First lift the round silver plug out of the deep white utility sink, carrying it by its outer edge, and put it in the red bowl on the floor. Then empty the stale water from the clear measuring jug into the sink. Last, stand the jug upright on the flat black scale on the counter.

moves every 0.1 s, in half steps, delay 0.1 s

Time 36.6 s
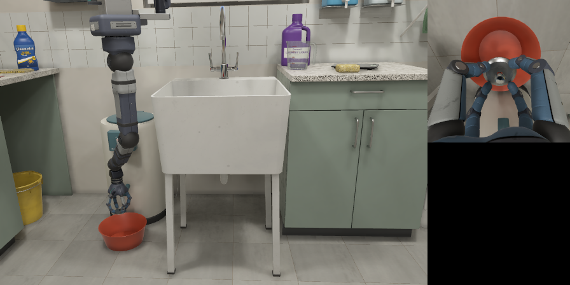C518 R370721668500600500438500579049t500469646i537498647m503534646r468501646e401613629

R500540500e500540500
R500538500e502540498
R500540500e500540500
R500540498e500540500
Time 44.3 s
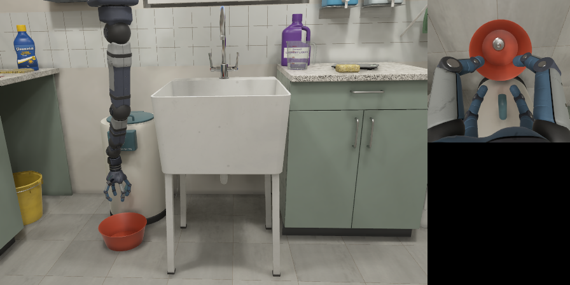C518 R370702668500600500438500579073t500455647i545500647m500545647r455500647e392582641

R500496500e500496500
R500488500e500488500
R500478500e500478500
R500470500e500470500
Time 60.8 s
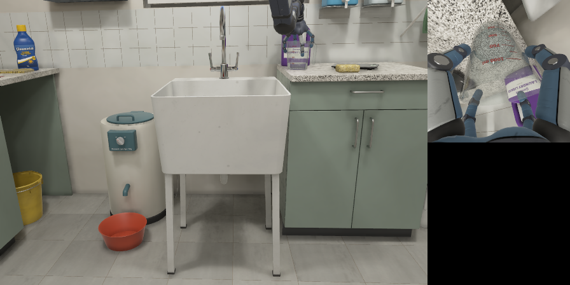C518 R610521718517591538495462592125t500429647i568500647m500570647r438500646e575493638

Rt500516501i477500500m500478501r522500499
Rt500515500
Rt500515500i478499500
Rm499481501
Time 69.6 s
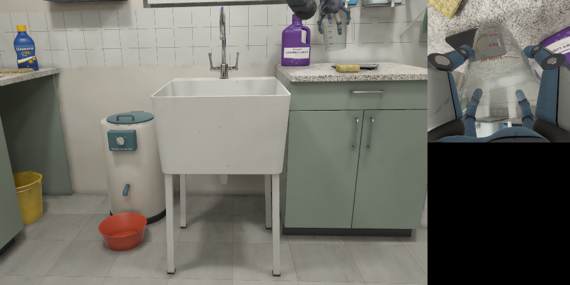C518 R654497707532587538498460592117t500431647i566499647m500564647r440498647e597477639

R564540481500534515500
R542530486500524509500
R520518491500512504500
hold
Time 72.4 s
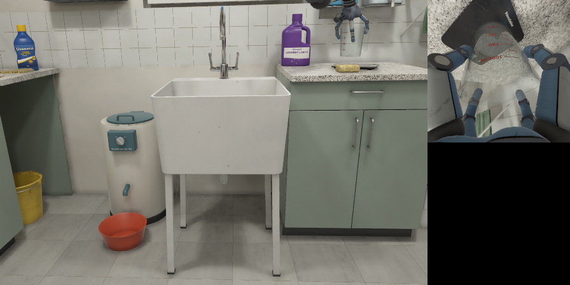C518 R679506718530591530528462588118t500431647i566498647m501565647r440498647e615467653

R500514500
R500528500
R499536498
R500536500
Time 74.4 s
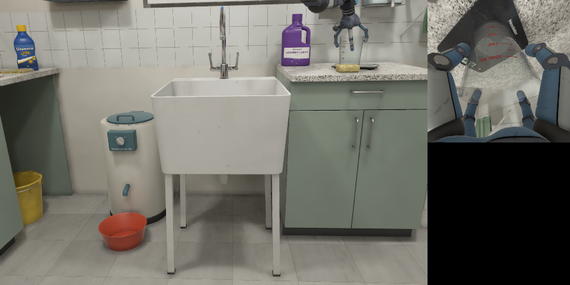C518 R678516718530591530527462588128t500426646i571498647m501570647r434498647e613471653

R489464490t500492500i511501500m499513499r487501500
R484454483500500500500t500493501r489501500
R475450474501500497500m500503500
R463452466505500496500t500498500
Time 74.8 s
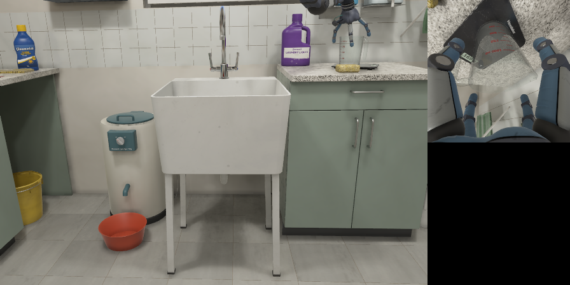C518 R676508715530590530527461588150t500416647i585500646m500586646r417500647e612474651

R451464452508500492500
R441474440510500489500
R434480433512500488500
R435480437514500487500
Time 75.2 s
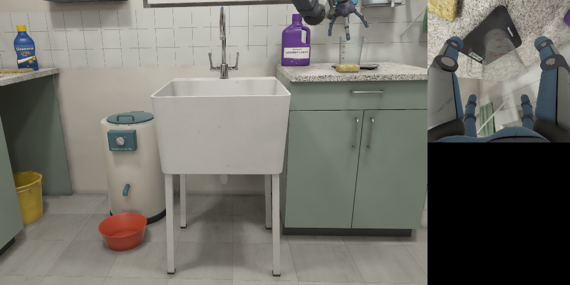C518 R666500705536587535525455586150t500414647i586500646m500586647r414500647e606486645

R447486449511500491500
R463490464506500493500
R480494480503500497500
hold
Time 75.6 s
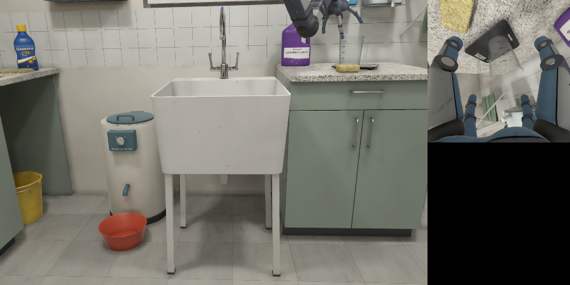C518 R655496694542580542521446582150t500414647i586500646m500586647r414500647e599497637

hold
hold
hold
hold
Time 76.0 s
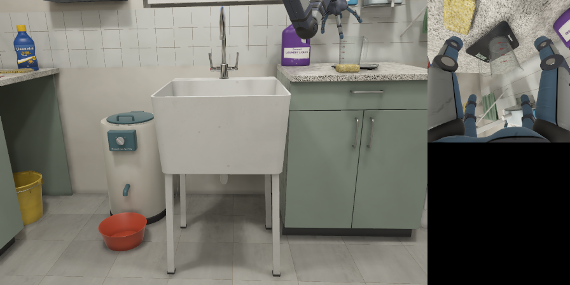C518 R654496693542580542521446581150t500414647i586500646m500586647r414500647e598498637

hold
hold
hold
hold
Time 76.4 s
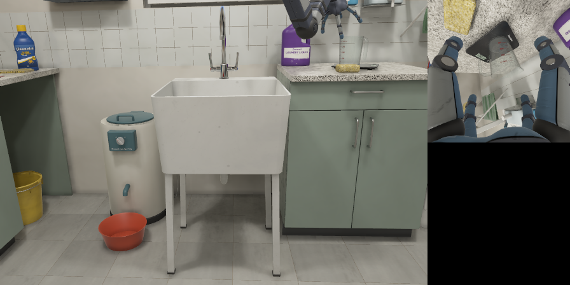C518 R654496693542580542521446581150t500414647i586500646m500586647r414500647e598498637

hold
hold
hold
hold
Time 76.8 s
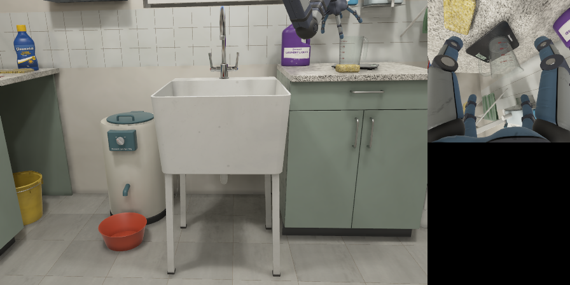C518 R654496693542580542521446581150t500414647i586500646m500586647r414500647e598498637

hold
hold
hold
hold
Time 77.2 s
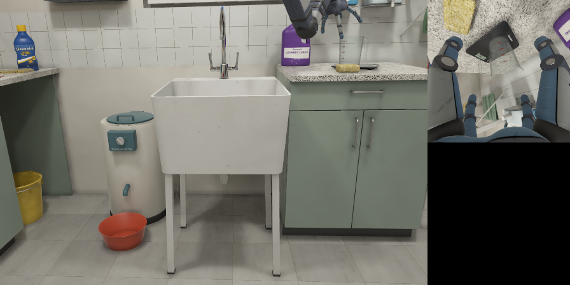C518 R654496693542580542521446581150t500414647i586500646m500586647r414500647e598498637

done
